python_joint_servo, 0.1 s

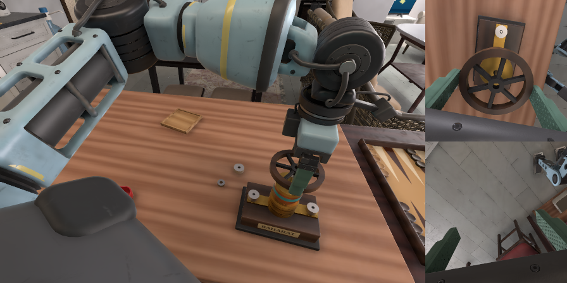R joints 137 35 55 132 63 98 7, 14 -527 1052, 0 0 -100, 0 100 0, 110. L joints 138 27 -98 100 -74 87 2, 490 92 993, 1 0 -100, -94 -34 -1, 99. Torso joints 379. Base. Head 40 42. Camera 189 53 1288, 57 47 -67, 64 -77 0
right.servo_j([2.392, 0.605, 0.959, 2.298, 1.094, 1.702, 0.126])
right.gripper.move(0.110)
left.servo_j([2.405, 0.469, -1.714, 1.748, -1.290, 1.521, 0.034])
left.gripper.move(0.099)
torso.move(0.379)
base.move(0.000, 0.000, 0.000)
head.move(0.692, 0.734)

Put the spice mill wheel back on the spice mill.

left.servo_j([2.398, 0.470, -1.718, 1.753, -1.299, 1.513, 0.037])
left.gripper.move(0.089)
head.move(0.690, 0.734)
